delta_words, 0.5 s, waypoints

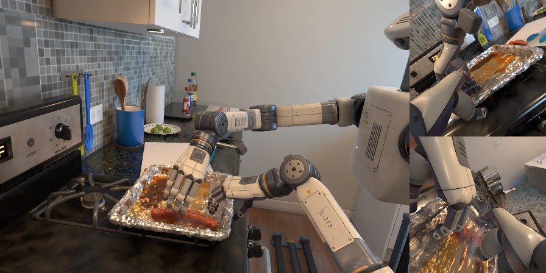R -26 365 635, -34 94 -9, -7 -12 -99, 60, tips 14 9 125, 21 84 126, 4 84 125, -12 85 122, -27 87 109. L 87 392 658, -26 94 21, 91 31 -27, 43, tips 15 -18 125, 21 -76 126, 4 -75 126, -12 -76 122, -27 -78 109. Camera 457, 2 29 96, 100 -8 0

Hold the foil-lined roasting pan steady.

R right 0 open 1t500500500i500500500m500499500r500500500 L right 0 close 18t500491500i500512500m500512500r500510500l500508500
